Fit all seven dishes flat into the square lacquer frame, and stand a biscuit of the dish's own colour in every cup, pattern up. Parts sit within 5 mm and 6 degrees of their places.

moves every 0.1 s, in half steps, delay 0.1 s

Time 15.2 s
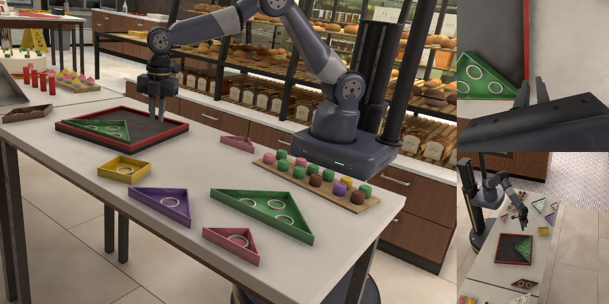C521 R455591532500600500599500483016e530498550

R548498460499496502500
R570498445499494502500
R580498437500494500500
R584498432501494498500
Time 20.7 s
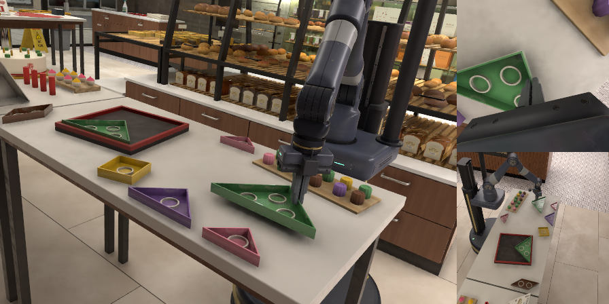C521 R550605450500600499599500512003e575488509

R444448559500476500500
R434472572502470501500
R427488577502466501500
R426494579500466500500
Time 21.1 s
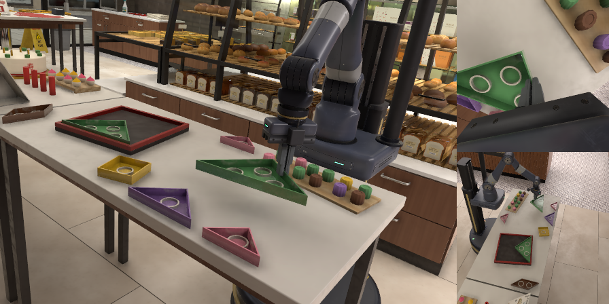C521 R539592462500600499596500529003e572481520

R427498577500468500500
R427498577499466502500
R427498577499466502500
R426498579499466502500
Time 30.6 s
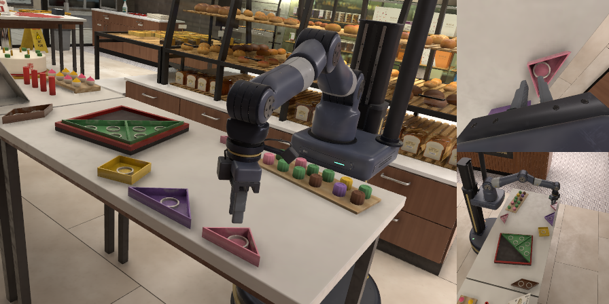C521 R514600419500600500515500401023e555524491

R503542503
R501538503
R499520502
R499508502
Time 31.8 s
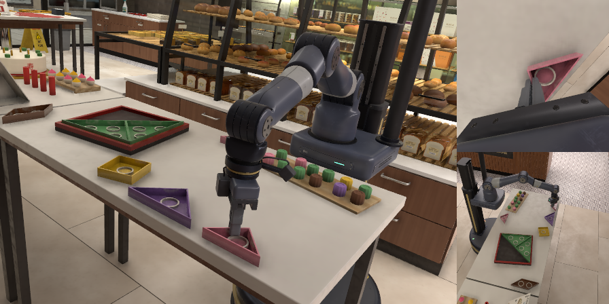C521 R514609420499600500515500401002e555527490

hold
hold
R501470503
R499440506498504499500
R498426525498518499500
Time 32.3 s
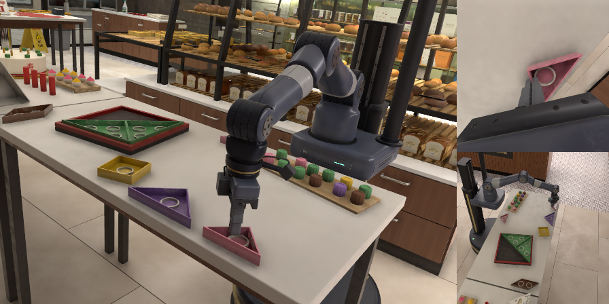C521 R514609420499600500515500401002e555525491

R498428549500536500500
R498450569500550500500
R495474581500560500500
R496488585500564500500
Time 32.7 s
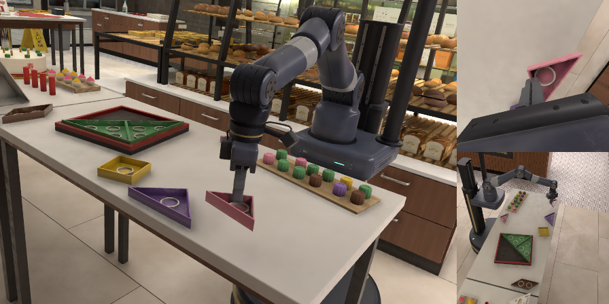C521 R514594427499600499496499400002e557510498

R496492585500564500500
R496496585500564500500
R497498588501564498500
R498498586503564499500
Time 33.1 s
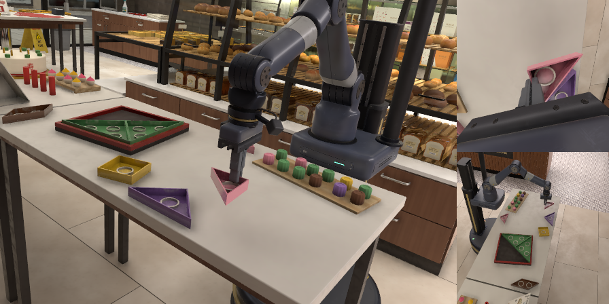C521 R513592447499600499445498417002e558496509

R497498583502562501500
R496498575500556500500
R497498566500550500500
R498498554500540500500
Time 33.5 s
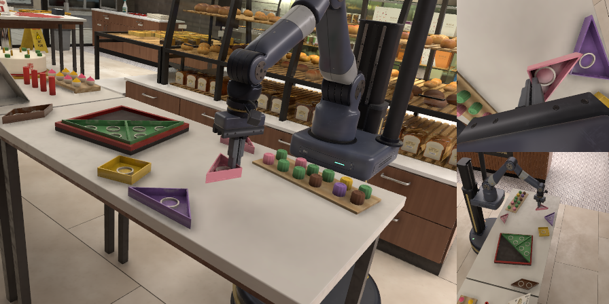C521 R513592463499600499416499446002e559488519

R499498539500528500500
R499498522500516500500
hold
R501498503
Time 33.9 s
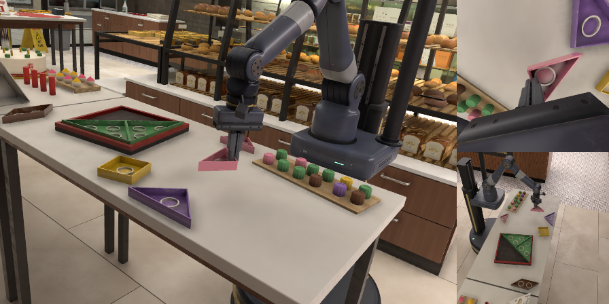C521 R512592473499600499404499471002e560485524

hold
hold
B500496500
B500489500
B500482500
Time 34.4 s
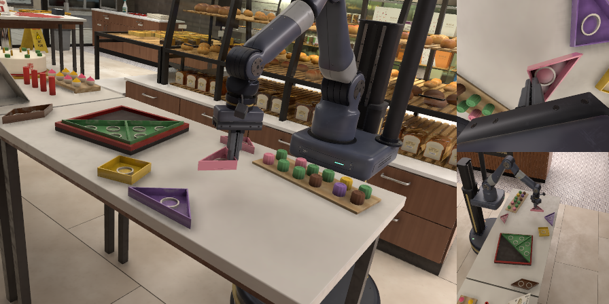C521 R511592474499600500404499471002e559485524

B500475500
B500467501
B501461501
B501454501
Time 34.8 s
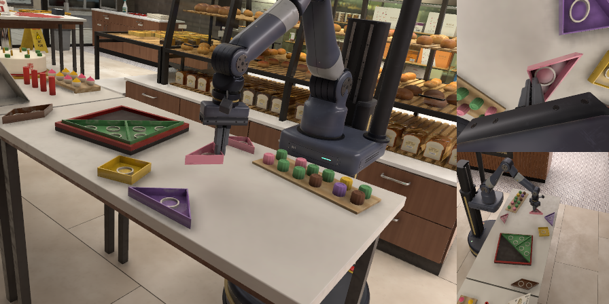C521 R504592480499600500404499471002e551485531

B501449500
B500443500
B500439501
B501436501
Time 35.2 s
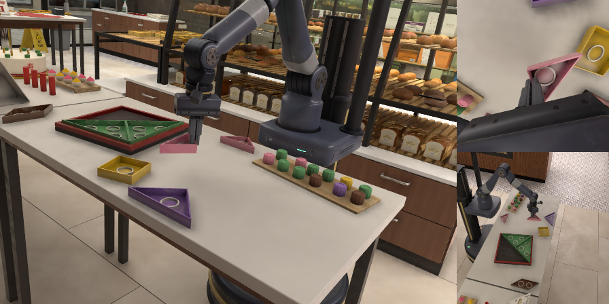C521 R487592493499600500404499471002e534485544

B501432501
B501430501
B500429501
B500429501
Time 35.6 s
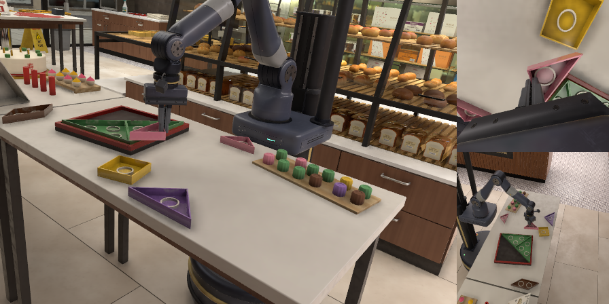C521 R464592511499600500404499471002e511485562

B501429501
B501431501
B501432501
B500434501
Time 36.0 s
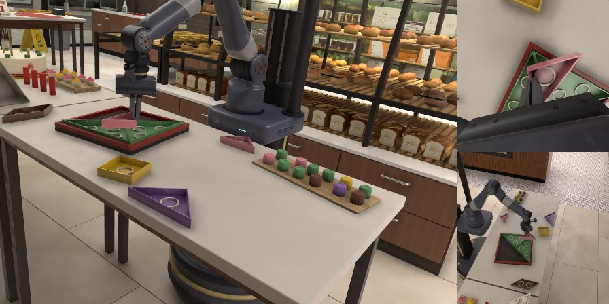C521 R440592530499600500405499470002e487485581

B500438500
B501442500
B501447501
B500452501
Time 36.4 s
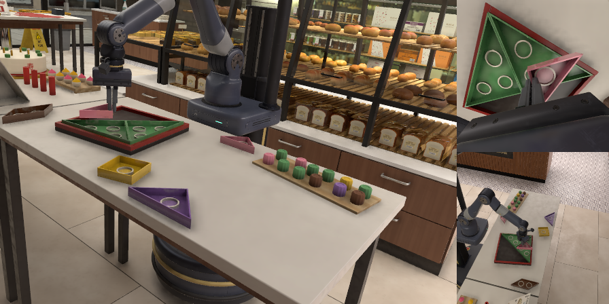C521 R416592549499600499405499470002e466485598

B500458500
B501466500
B501473501
B500480501
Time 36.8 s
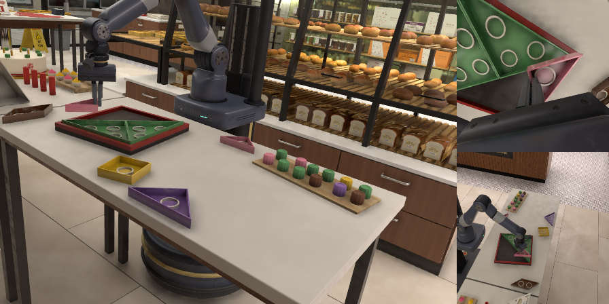C521 R403592559499600499405499470002e451485609

B500487500
B500494500
hold
hold
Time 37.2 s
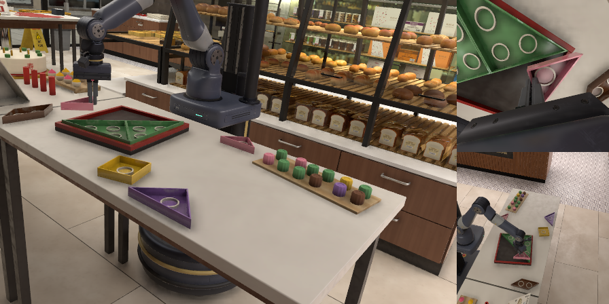C521 R399592562499600499405499470002e446485613

hold
hold
R499506508
R497514512501502498500
R498520510
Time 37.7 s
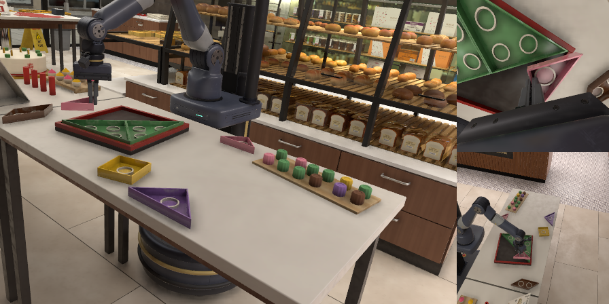C521 R399593562499600500405499470002e446485613

R500520504
R501512503
hold
hold
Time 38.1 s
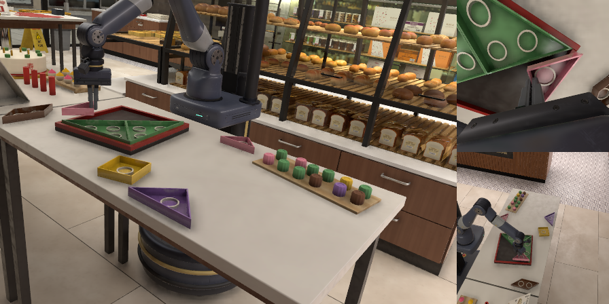C521 R399597563500600500404500471002e444486612

R502504501499500502500
R503512499498500504500
R503520499
R502522501
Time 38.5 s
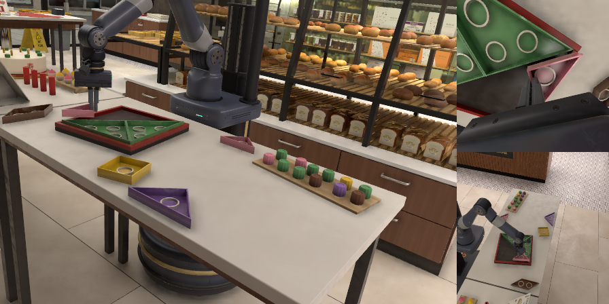C521 R399599563498600499404498471002e444486612

R499522502
R499522502
R498520499
R496514498
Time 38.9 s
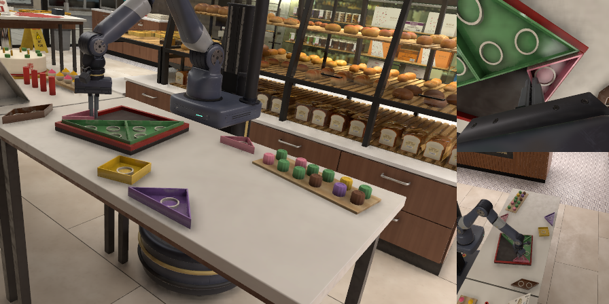C521 R399604563499600500404498471002e443489610

R498508499
R499506502500500500513
hold
hold
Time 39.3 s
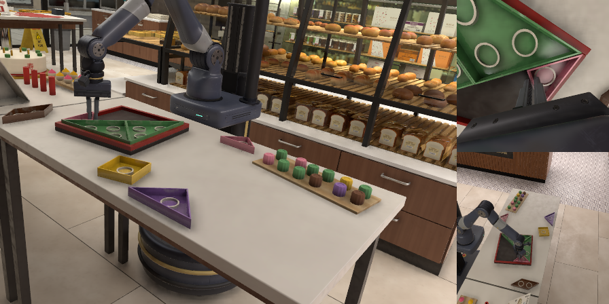C521 R398606562498600500404498471013e442490608

hold
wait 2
R497470501500502500500
R488444503498508499507
R450444508498528499500
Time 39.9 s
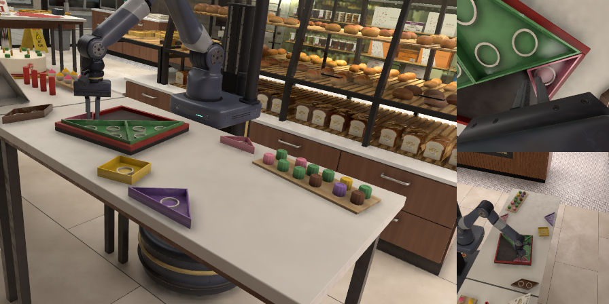C521 R398604562499600500404499471015e442489609

R411462513500548500500
R391482513501560498500
R389492514500562500500
R386498515500562500500
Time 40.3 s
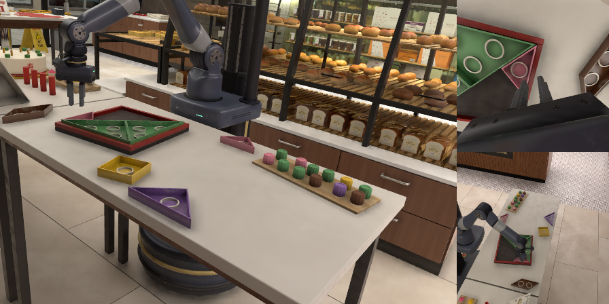C521 R382595565499600499400499502022e436492612

R388502515500562500500
R399506514500556500500
R414510512500550500500
R435518508500538500500
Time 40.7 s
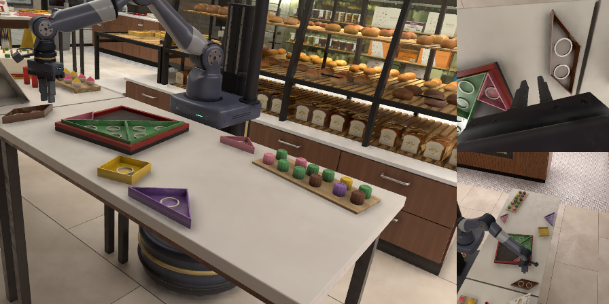C521 R358596568500600500411500546022e422505612

R458522505499524502500
R480514504
R495504502499502502500
hold
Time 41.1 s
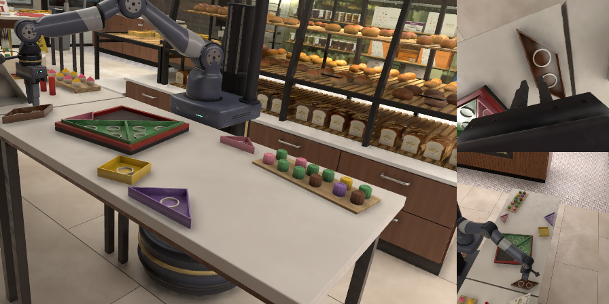C521 R348600569500600500423500563022e416514612

R502498501500500500500
R502498501
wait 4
R503498499
hold
hold
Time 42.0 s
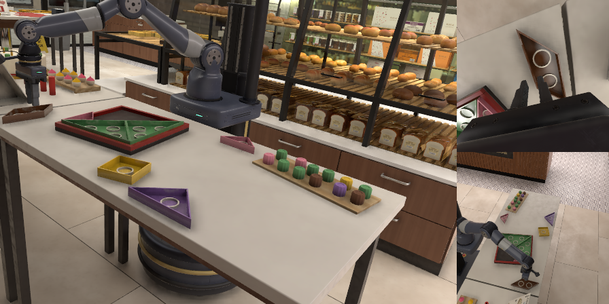C521 R348600569500600500423500563022e416514612

hold
R501514503499498502500
R501530503
R502536501
R500534500
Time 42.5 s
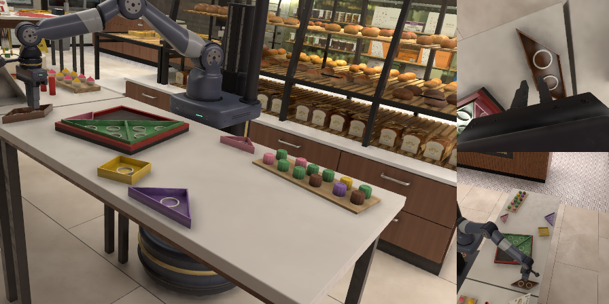C521 R348603569499600499422500563022e415515612

R502526501
R501518503
hold
hold
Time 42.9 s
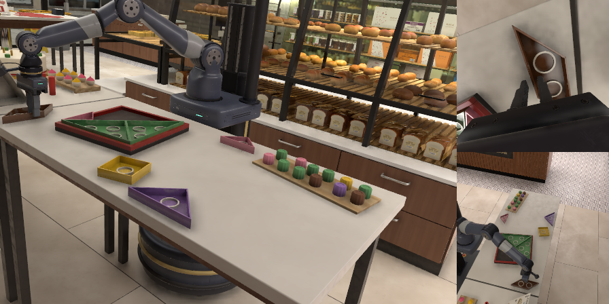C521 R348609569499600499422500563022e414518611

R502498501500498500478
hold
hold
hold
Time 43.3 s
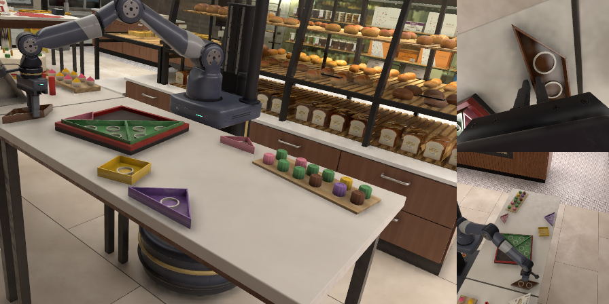C521 R348610569499600499422500562014e414518611

hold
hold
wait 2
R500466500
R504436500499502502500
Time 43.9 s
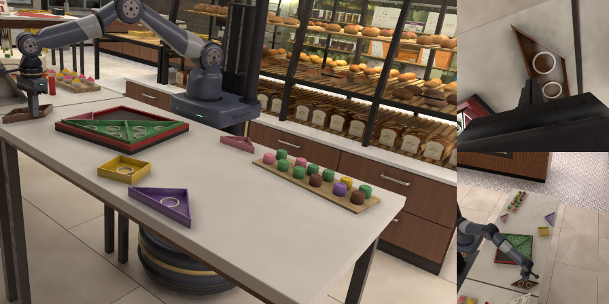C521 R348609569500600500422500562002e414518611

R527422503499512502500
R554430507500522500500
R574448507500530500500
R583472506501534498500
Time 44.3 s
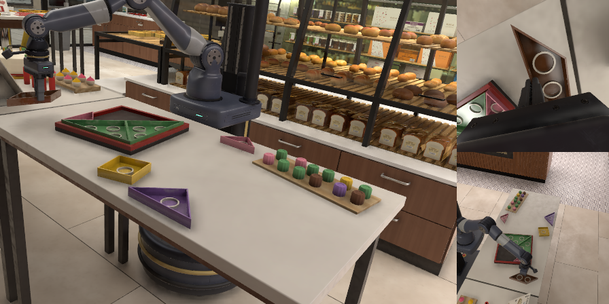C521 R355594569498600499429500571002e420506613

R587488506501536498500
R586494508500536500500
R586496508500536500500
R586498508501538498500
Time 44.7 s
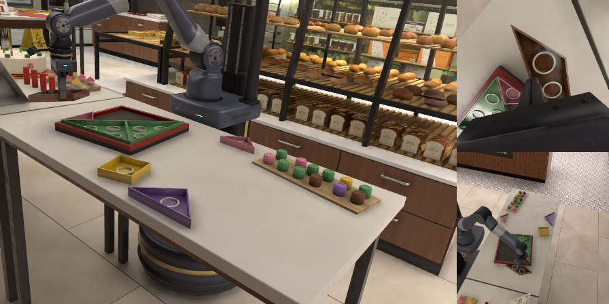C521 R374592570499600499451500587002e432493615

R587498506501536498500
R589498507500536500500
R586496508500536500500
R586498508501536498500
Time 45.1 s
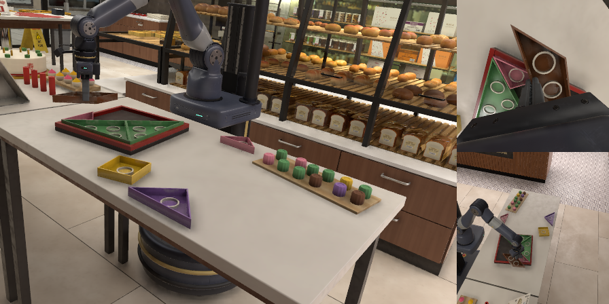C521 R393592571499600499477500597002e442484617

R584498507501536498500
R584498507500536500500
R586498508500536500500
R586498508500536500500
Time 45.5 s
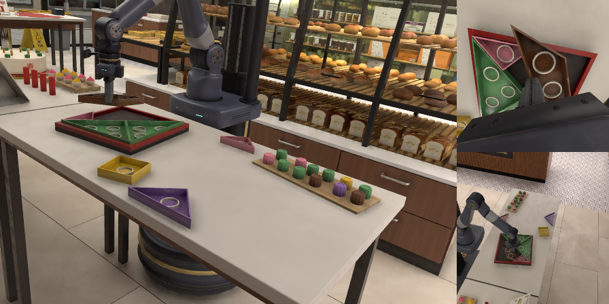C521 R409592572499600500501500600002e453478620

R584500507501536498500
R584502509501536498500
R580506507500534500500
R572510506498530499500
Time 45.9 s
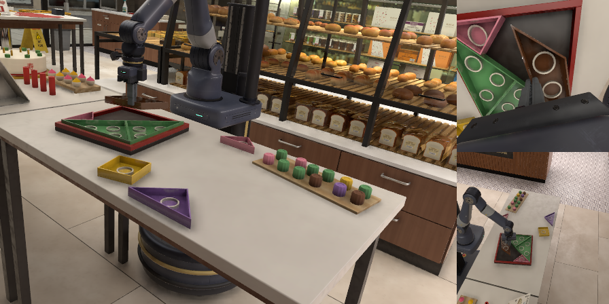C521 R428593573499600500528500596002e462474622

R555518505498524499500
R538524504501516498500
R519516502501508498500
R505504502
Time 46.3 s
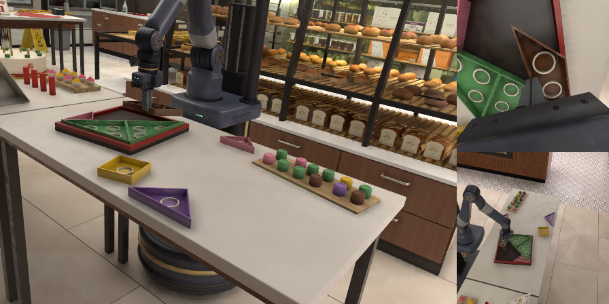C521 R441597574500600500546500589002e466473622

hold
hold
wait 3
R497500501
hold
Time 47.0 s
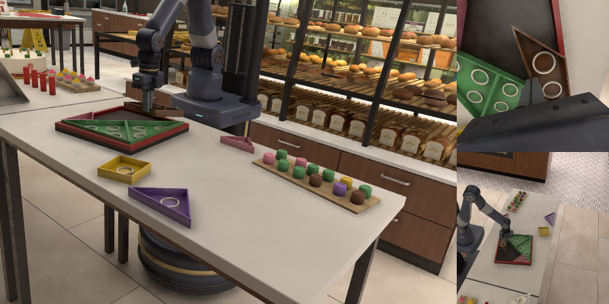C521 R441597574500600500546500589002e466473621

hold
hold
R501504503
R501512503497500501500
R502518501
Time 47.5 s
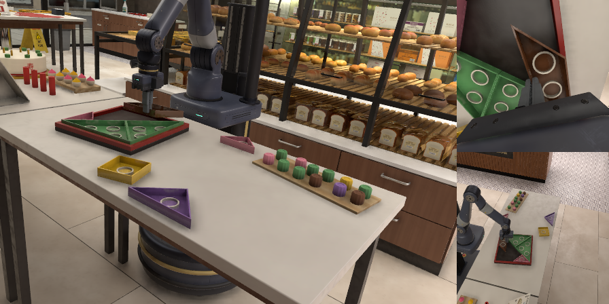C521 R441598574500600499546501589002e466474621

R502520501
R499522502
R501522503
R504518502
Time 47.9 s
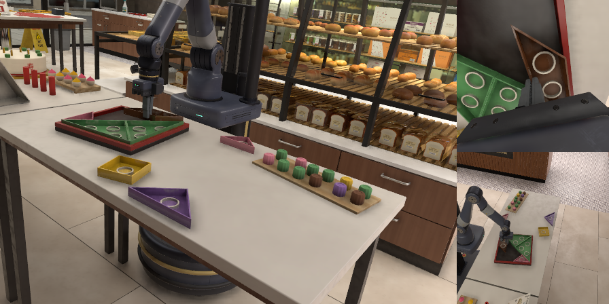C521 R441603574499600498546502589002e465475618

R504514502
R501510503
R501506503500500500513
hold
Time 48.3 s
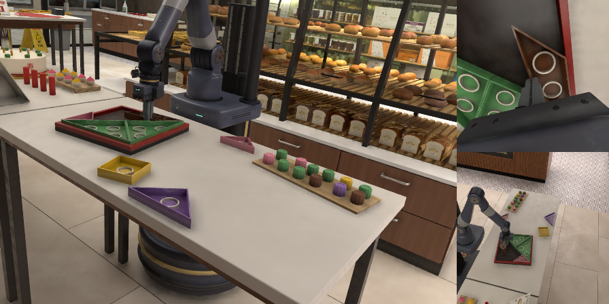C521 R441606574499600498546502589002e463477616

R500500500
hold
hold
hold
R502470501500496500500
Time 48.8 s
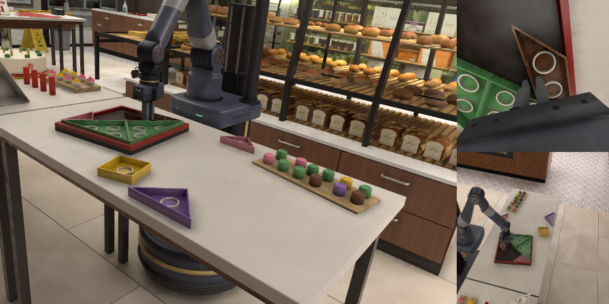C521 R442607574499600498546502589015e463477615

R506444501500488500507
R521450498500466500500
R534470493500444500500
R539484491500432500500
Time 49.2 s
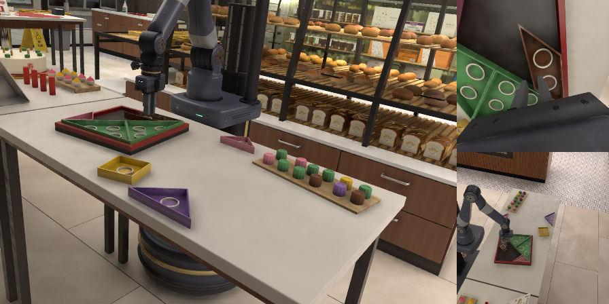C521 R444598574499600498535502594022e467473621

R540490494500430500500
R540494494501430498500
R538494493501430498500
R537496490500432500500
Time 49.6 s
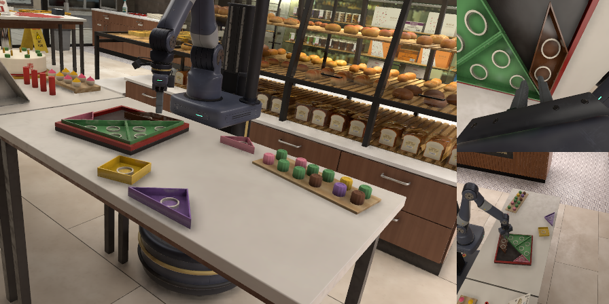C521 R451596572499600498490502600022e472472622

R538496493500432500500
R540498494501430498500
R538498493501432498500
R538500493499432497500
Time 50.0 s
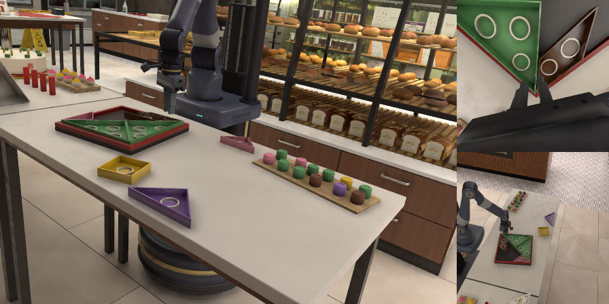C521 R461595570500600499436501577022e475472622

R538500493498432499500
R538500493500430500500
R538498493500430500500
R538498493500432500500
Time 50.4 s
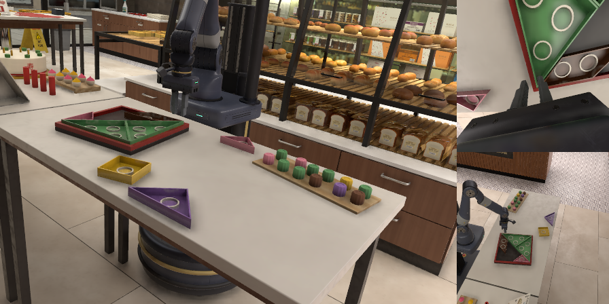C521 R470595568501600499406501534022e479472621

R538498493500432500500
R538500493501432498500
R538500493501430498500
R538500493500430500500
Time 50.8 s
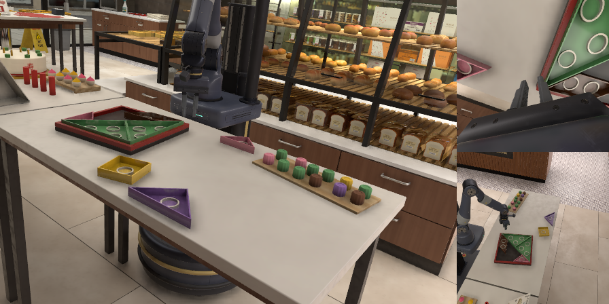C521 R478595566500600500401500483022e482472620

R538498493500430500500
R538498493501432498500
R536500492501432498500
R538500493498432499500
